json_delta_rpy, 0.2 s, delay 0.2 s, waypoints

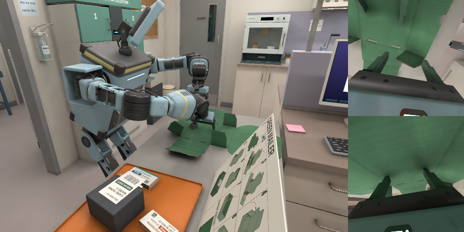R 542 26 18, 3 58 -81, -100 5 0, 88. L 465 123 86, -2 0 -100, -100 4 2, 89. Base. Camera 767 -943 506, -35 85 -40, 92 38 -1

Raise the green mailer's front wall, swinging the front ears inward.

{"right": {"position": {"x": -1.1, "y": 0.2, "z": -8.8}, "rotation": {"roll": -0.6, "pitch": -0.5, "yaw": 1.1}}, "left": {"position": {"x": 47.5, "y": -0.4, "z": 7.0}, "rotation": {"roll": -0.1, "pitch": -0.7, "yaw": 0.0}}, "base": {"forward": 0.0, "left": 0.3, "turn_left": 0.0}}
